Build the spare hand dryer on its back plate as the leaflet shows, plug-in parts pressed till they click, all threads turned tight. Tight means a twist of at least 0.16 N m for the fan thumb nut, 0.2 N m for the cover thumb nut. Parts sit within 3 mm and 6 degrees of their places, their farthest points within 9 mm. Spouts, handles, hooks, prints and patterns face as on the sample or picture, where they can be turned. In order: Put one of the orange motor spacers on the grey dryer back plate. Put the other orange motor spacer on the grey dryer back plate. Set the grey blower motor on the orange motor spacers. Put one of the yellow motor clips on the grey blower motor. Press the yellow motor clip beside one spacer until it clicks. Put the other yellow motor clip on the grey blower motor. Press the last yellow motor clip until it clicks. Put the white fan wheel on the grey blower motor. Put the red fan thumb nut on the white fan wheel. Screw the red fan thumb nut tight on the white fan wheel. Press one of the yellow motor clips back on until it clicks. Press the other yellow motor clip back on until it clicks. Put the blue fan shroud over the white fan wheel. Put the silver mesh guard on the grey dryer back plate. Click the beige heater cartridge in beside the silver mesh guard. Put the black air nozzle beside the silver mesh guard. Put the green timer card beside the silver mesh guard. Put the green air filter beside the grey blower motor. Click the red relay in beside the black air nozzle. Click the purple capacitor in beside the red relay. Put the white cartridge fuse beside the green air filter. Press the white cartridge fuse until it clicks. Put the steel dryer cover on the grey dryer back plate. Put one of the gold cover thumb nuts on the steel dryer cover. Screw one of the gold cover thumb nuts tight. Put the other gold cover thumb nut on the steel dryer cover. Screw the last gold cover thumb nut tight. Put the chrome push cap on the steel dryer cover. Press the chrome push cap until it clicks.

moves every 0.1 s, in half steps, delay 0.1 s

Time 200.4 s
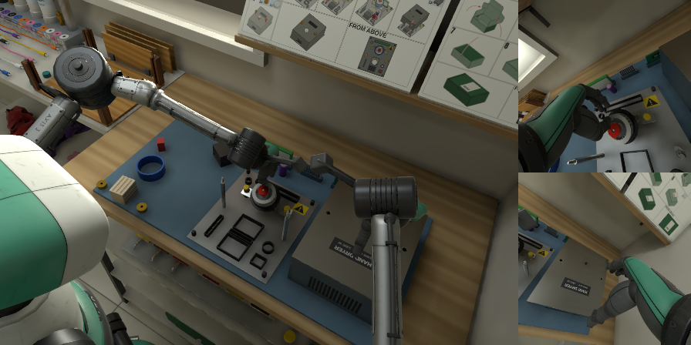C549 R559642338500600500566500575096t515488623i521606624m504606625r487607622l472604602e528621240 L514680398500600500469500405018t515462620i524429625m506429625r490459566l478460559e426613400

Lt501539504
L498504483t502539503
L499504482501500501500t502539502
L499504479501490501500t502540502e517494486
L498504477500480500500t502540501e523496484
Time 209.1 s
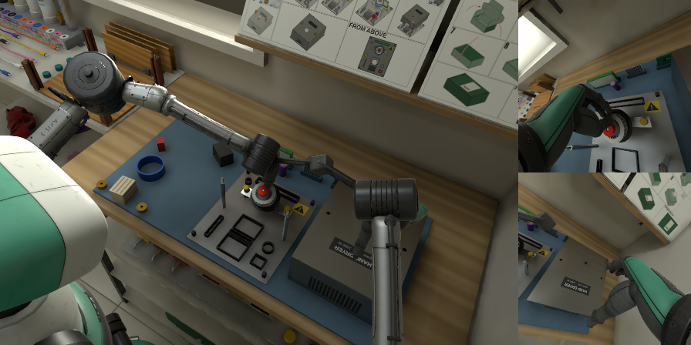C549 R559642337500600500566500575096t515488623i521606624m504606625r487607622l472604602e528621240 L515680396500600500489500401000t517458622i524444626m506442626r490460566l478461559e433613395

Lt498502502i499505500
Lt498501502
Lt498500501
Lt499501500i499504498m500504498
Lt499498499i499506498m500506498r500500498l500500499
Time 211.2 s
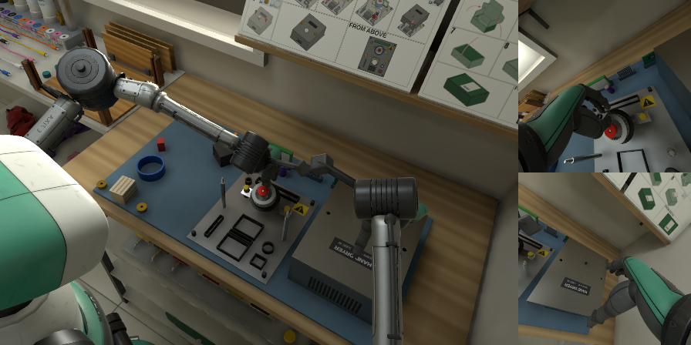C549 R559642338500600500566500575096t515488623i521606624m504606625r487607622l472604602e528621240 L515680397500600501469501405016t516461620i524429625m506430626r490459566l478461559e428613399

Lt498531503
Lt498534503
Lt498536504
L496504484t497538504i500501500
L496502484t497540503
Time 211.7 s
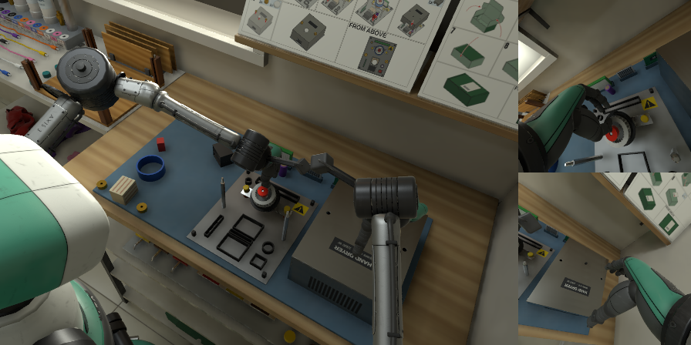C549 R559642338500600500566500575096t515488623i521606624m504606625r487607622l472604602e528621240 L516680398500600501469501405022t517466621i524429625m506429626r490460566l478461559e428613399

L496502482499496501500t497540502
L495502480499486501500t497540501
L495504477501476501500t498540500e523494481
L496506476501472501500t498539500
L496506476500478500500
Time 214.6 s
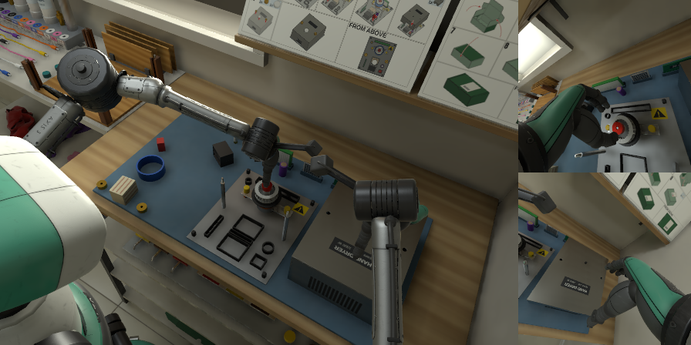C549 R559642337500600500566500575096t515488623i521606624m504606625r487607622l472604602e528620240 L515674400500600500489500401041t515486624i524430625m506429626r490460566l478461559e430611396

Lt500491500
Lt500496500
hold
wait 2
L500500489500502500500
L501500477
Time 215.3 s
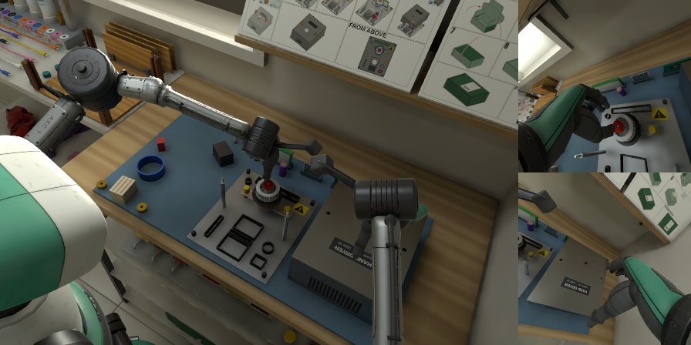C549 R559642338500600500566500575096t515488623i521606624m504606625r487607622l472604602e528620240 L515674400500600500489500401032t515477624i524430625m506429626r490460566l478461559e430611396

L502506473500502500500
L502512479e504496493
L502520487499502499500
L500524494
L499524499500500500500
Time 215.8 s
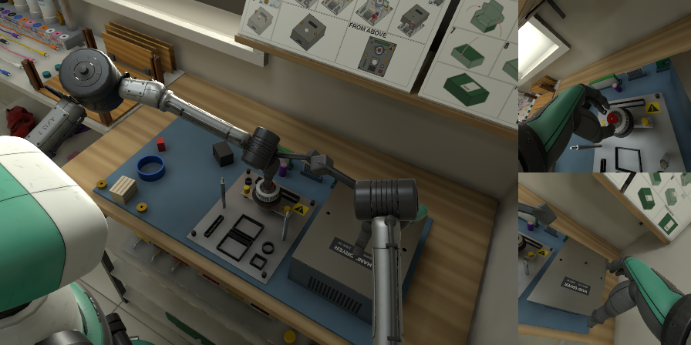C549 R559642337500600500566500575096t515488623i521606624m504606625r487607622l472604602e528621240 L515677395500600500487500401032t515477624i524430625m506429626r490460566l478461559e432612395

L499520501
hold
L500504500
hold
hold
hold
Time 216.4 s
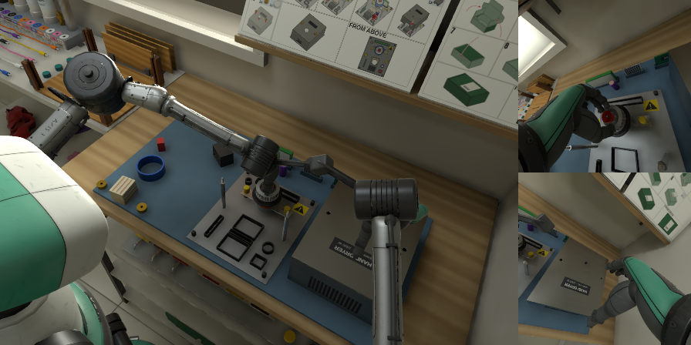C549 R559642337500600500566500575096t515488623i521606624m504606625r487607622l472604602e528621240 L515680395500600500487500401032t515477624i524430625m506429626r490460566l478461559e432613395

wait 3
L500500500t500498500i500501500m500504499
Lt500495500i500504500m500506499
hold
Lt500495500i500504500m500505500
Lt500496500i500504500m500504500
Lt500496500i500504500m500504500
Lt500501500i500504500m500499500
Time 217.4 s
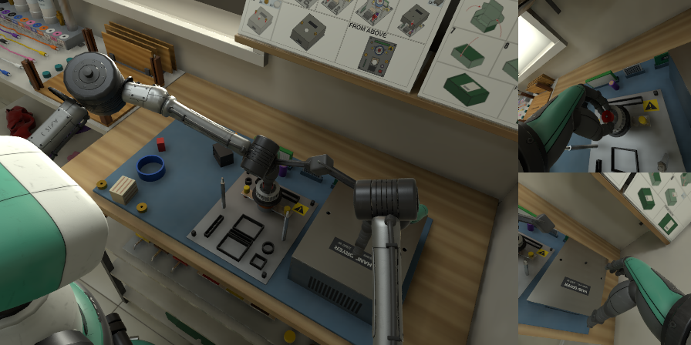C549 R559642337500600500566500575096t515488623i521606624m504606625r487607622l472604602e528621240 L515680395500600500487500401021t515472625i524435625m506436625r490460566l478461559e432613395

Li500504500
Lt500492498i500502500m500504499
Lt502479494i499506498m500510497r500500497l501500498
Lt502477493i499507497m500510496
Lt502478493i498509497m500510496l501500497
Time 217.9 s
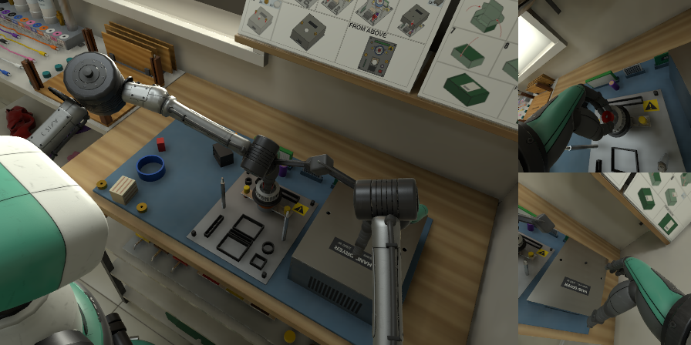C549 R559642337500600500566500575096t515488623i521606624m504606625r487607622l472604602e528621240 L515680395500600500487500401018t516470624i524437625m506437625r490460565l479461558e432613395

L500500500500502500500t502477492i498510496m499512495r500500497
L500500500500516500500l500500498
L499500499500530500500t502476491i499511496r500500497l500500498
L499500499500538500500r500500497l500500498
L500500500500536500500t501476491l500499498e473494515
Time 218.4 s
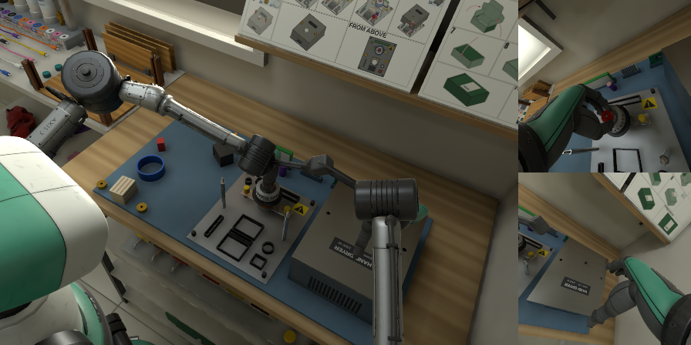C549 R559642337500600500566500575096t515488623i521606624m504606625r487607622l472604602e528621240 L515680395500600500473500404016t517469624i524437625m505438625r491460561l479460555e429613398

L500500500499524499500t500474490i498514495m501512494r500499497l500499498
Lt500472489i497515495m500513494l500499498
Lt499470487i497516494l500499498
Lm500513494r499499498
L501500499500502500500l500499499
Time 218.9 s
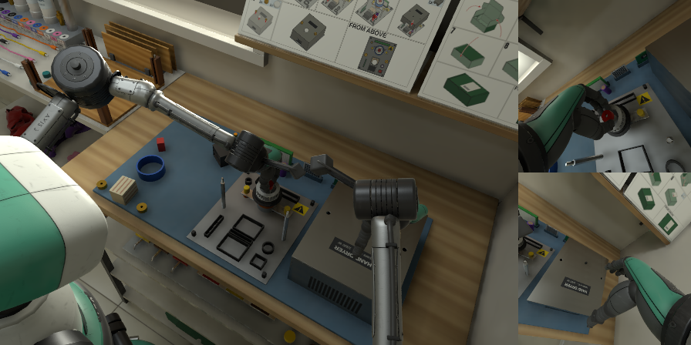C549 R559642338500600500566500575096t515488623i521606624m504606625r487607622l472604602e528621240 L515681395500600500460500408015t518468624i524436625m505439625r490459557l478459552e426612399

L501500499500512500500r499499499
L501498499500522500500
L501498499500528500500
L501498499500528500500t498471488i497517494r500499499
L501498499500520500500
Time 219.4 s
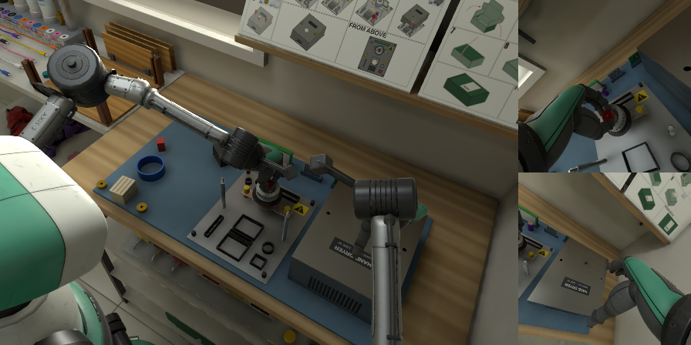C549 R559642338500600500566500575096t515488623i521606624m504606625r487607622l472604602e528621240 L515681396500600500445500416015t520468624i524436625m506440625r490458556l478458551e422613402

Lt495471488
hold
hold
L503498497499510499500
L501498499499520499500t494471488
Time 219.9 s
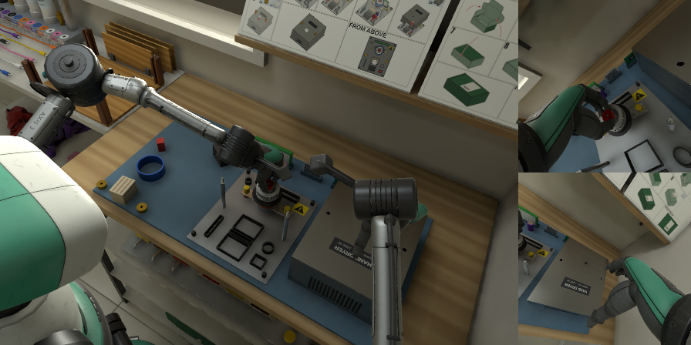C549 R559642338500600500566500575096t515488623i521606624m504606625r487607622l472604602e528621240 L515681396500600500441500420015t520468624i523436625m506440624r490457556l478458551e421614403

L501498499501526499500
L503498500501524499500t493471488m500511495
L503498497500516500500
L503498497t492471487m500509495
hold
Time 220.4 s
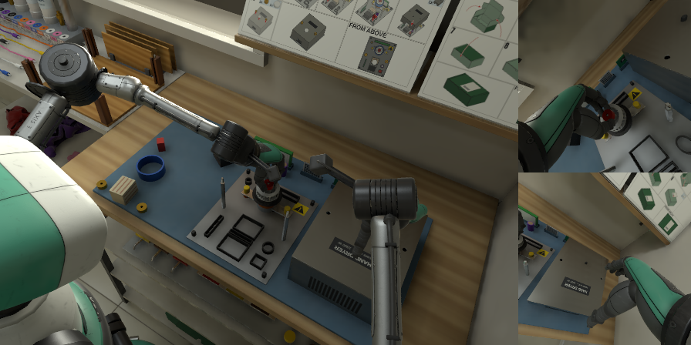C549 R559642338500600500566500575096t515488623i521606624m504606625r487607622l472604602e528621240 L515681396500600500430500429014t520468624i523435625m505441624r490457556l478458551e418615405

hold
L501498499500488500500t489477490i499513496m501507496e509490492
L500498500500478500500t488481493i500511497m501505497
L500498500500482500500t490484494i500510497m501504498
Lt492487495i499509498m501504498
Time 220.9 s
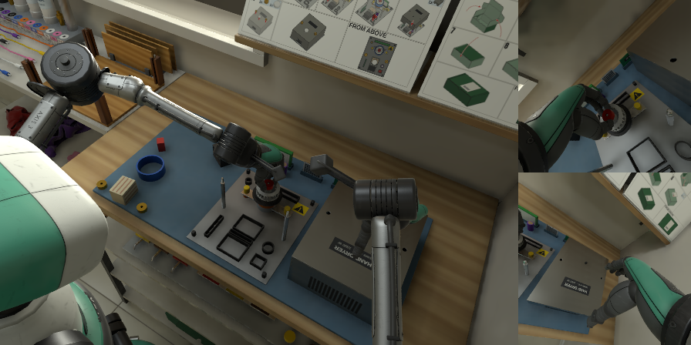C549 R559642337500600500566500575096t515488623i521606624m504606625r487607622l472604602e528621240 L515681396500600500438500422015t515468624i525435625m505440625r490457556l478458551e420614403

Lt494488496i498509497
Lt494489496m501504498
L500498500t496492498i499507498m501502499
Lt499497499i500502500m500501500
Lt501500500i500499500m500499500
Lt501500499i500498500m500498500
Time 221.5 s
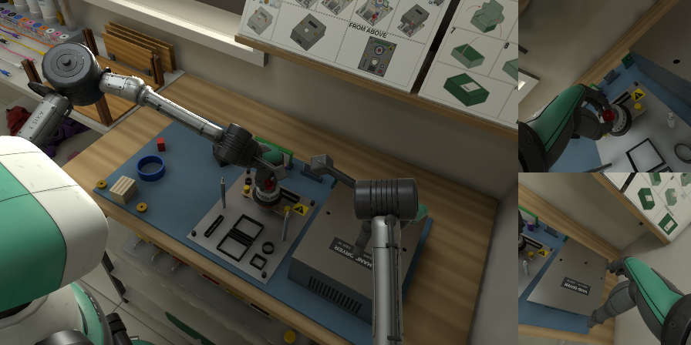C549 R559642338500600500566500575096t515488623i521606624m504606625r487607622l472604602e528621240 L515681396500600500438500422018t515470624i525434626m506439625r490457556l478458551e420614403

Lt500501500i500498500m500497500
Lt500501500i500497500m500497500
Lt500505500i500495500m500493500r500501501l500501501
Lt500506500i499496500m500492500r500503503l500500503
Lt500505500i499498500r500502506l501502505
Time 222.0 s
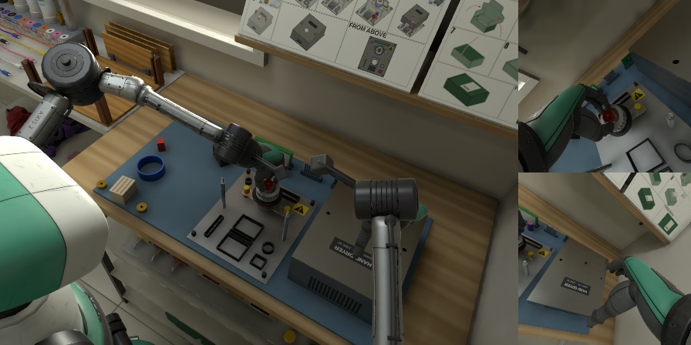C549 R559642337500600500566500575096t515488623i521606624m504606625r487607622l472604602e528621240 L515680396500600500438500422029t515475624i525429625m506432625r490459557l478459552e420614403

Lr500501504l500501503
Lr500500503l501502505
Lr500499504
Ll501501503
Lr500499503l500500502
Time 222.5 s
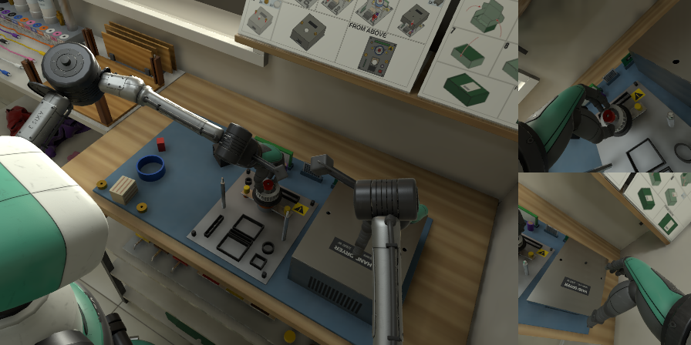C549 R559642337500600500566500575096t515488623i521606624m504606625r487607622l472604602e528621240 L515680396500600500438500422033t515477624i524429625m506429625r490460563l479461558e420614403

Lr500500502
L500498500
L500488500r500501501
L496476501
L483464511500494500500
L465466522500490500500t500498500i500503500m501502501
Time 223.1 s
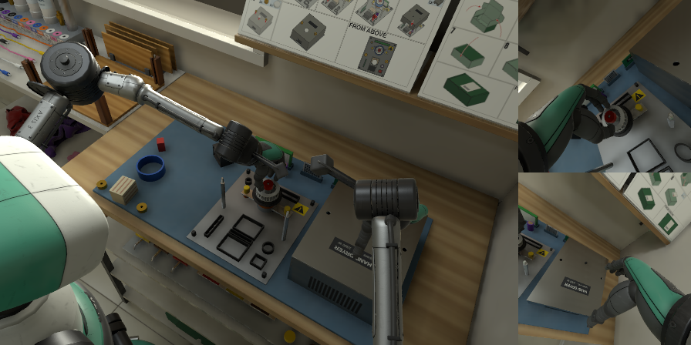C549 R559642337500600500566500575096t515488623i521606624m504606625r487607622l472604602e528621240 L514677396500600500438500422033t515477624i524429625m506429625r490460566l478461560e418612403

L448490533500486500500i499501500m501500500
L442522538500484500500t500494499i499503499m500502499r500500499l501500499e456504517
L458548529500486500500t500501500i500501500m500501500r500499500l501500500e474512513
L481558512t500497500i500502500m500502500r500500499e493516510
L496554501t500494499i500504500m500504500r500500498l500500498
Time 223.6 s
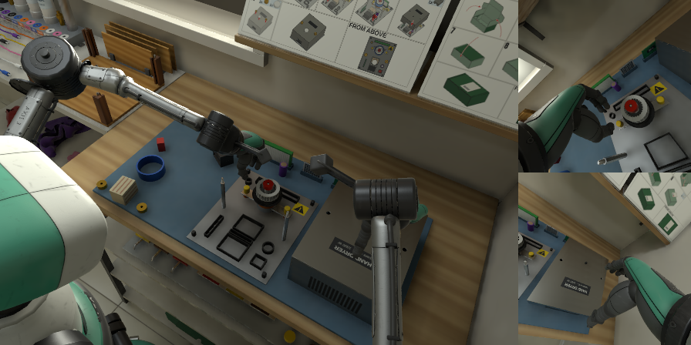C549 R559642338500600500566500575096t515488623i521606624m504606625r487607622l472604602e528621240 L503681404501600500448500415028t515474624i524432625m506430625r490460566l479461559e410614407

L500534500t500501500i500499500m500499500r500500501l500500501
L500518500t500498500i500502500m500502500r500500501l500501500
Lt500503501i500499500m500500501l500500501
hold
hold
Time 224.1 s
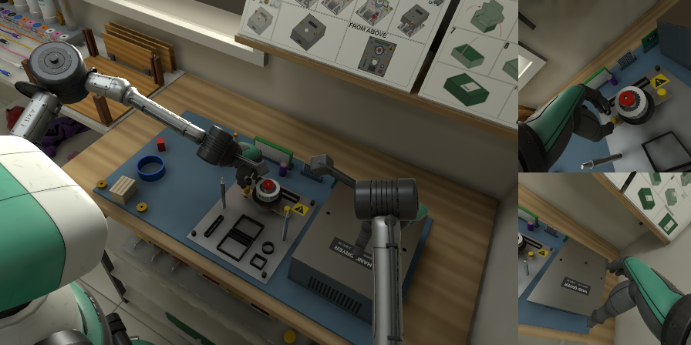C549 R559642337500600500566500575096t515488623i521606624m504606625r487607622l472604602e528621240 L503687404500600500448500415025t515473624i523433625m506433626r490460566l479461559e411616408

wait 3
L499506499
L497514497
L497522497
L499524499
L499522499
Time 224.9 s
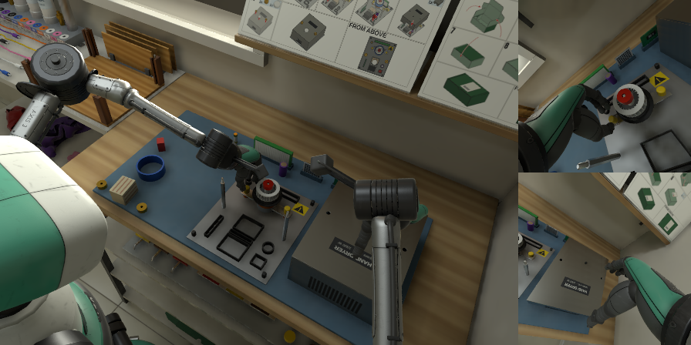C549 R559642337500600500566500575096t515488623i521606624m504606625r487607622l472604602e528621240 L503691404500600500448500415025t515473624i523433625m506433626r490460566l479461559e412618408

L500518500
L501510499
hold
hold
Lt500497500i500502500m500504500
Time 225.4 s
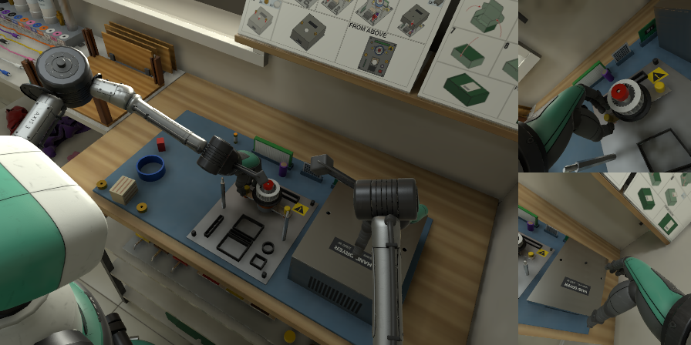C549 R559642337500600500566500575096t515488623i521606624m504606625r487607622l472604602e528621240 L503694403500600500448500415025t515473624i523433625m506433626r490460566l479461559e412619408

Lt500495500i500504500m500506500
Lt500495500
Lt500495500i500504500m500506499
Lt500496500i500504500m500506499
Lt500496500i500504500m500506500
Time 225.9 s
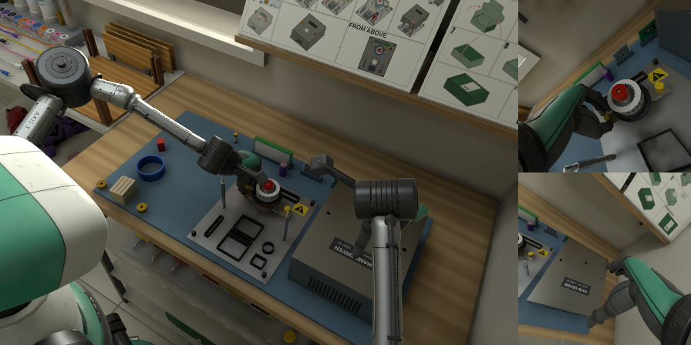C549 R559642337500600500566500575096t515488623i521606624m504606625r487607622l472604602e528621240 L503694403500600500448500415013t515468625i524438625m506441625r490460566l479461559e412619408

Lt500501500i500504500m500499500
Li500504500m500499499
Li500504500m500499499
Li500505500
Lt500499500i500505500
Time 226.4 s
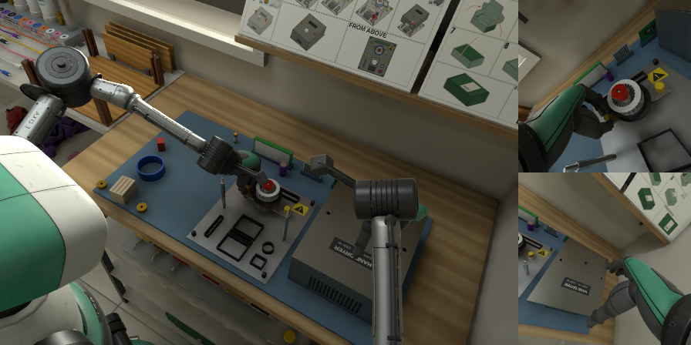C549 R559642337500600500566500575096t515488623i521606624m504606625r487607622l472604602e528621240 L503694403500600500448500415012t515469625i524444625m506440625r490460566l479461559e412619408

hold
Lt500494499i499501499m500501500
Lt500492498i499501498m500502499r500500497l500500498
hold
Lt501493498i499504499m500504499r500500497l501500497
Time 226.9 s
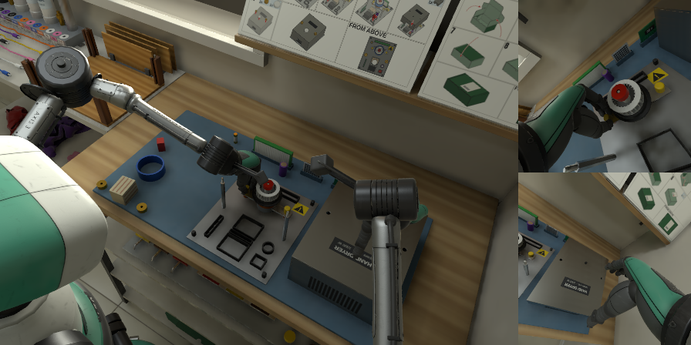C549 R559642337500600500566500575096t515488623i521606624m504606625r487607622l472604602e528621240 L503694403500600500448500415009t515467624i523445625m506440625r490460565l479461558e412619408

Lt501493498i499505499m500505499r500500497
Lt501491498i499506499r500500497l501499498
Lm499505498r500500497l501499498
Lr500500497l500500498
L499498501l500500498
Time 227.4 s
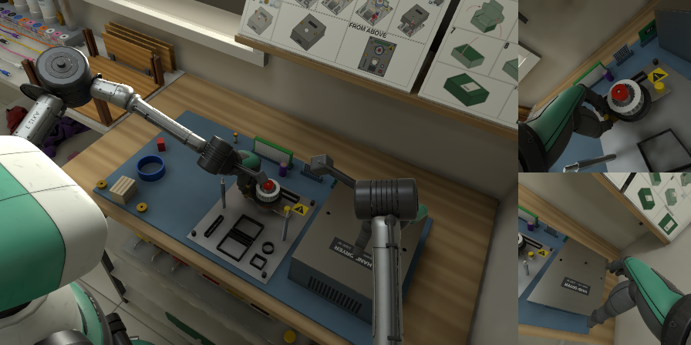C549 R559642337500600500566500575096t515488623i521606624m504606625r487607622l472604602e528621240 L503694403500600500448500415007t515466625i524446626m506441625r490460560l479460555e412619408

L499496501r500499497l500500498
hold
Lt501491497l500499498
hold
Lr499499499
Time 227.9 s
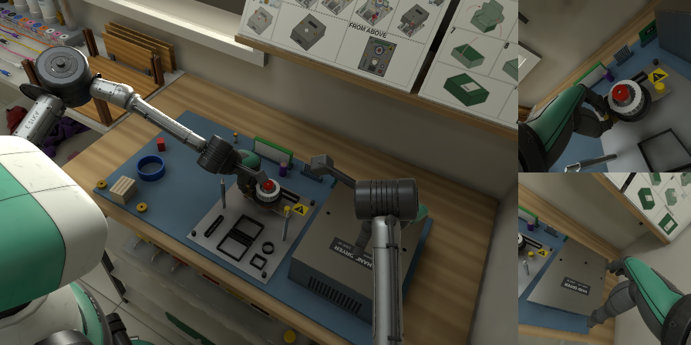C549 R559642337500600500566500575096t515488623i521606624m504606625r487607622l472604602e528621240 L503693403500600500448500415007t515466624i524446626m506441625r490459557l479459552e412619408

L500498500
L499492499
L499488499r500498499l500499499
L500484500e499488496
L500486500
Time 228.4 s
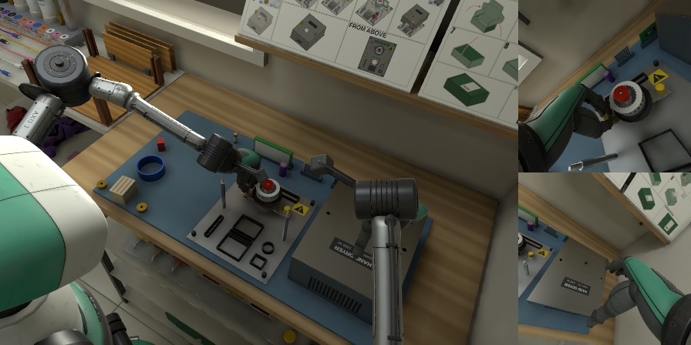C549 R559642338500600500566500575096t515488623i521606624m504606625r487607622l472604602e528621240 L503691404500600500448500415007t515466624i524446626m506441625r490457556l478458551e412617408

L500490500
hold
hold
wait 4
L502502496
L504506493
